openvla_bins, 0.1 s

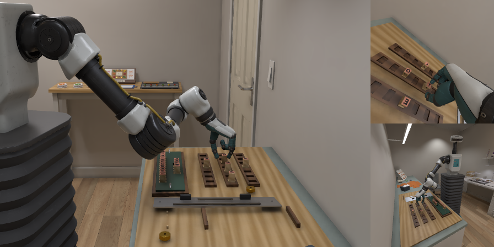R 129 107 1392, -2 97 26, 100 0 6, 13, tips 15 27 125, 15 68 126, 7 42 73, -10 40 65, -22 39 59. Base. Camera 546, 1 -97 -26

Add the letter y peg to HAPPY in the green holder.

131 129 128 128 128 128 35 128 128 128 128 128 128 128 128 128 128 128 128 128 128 128 128 128 128
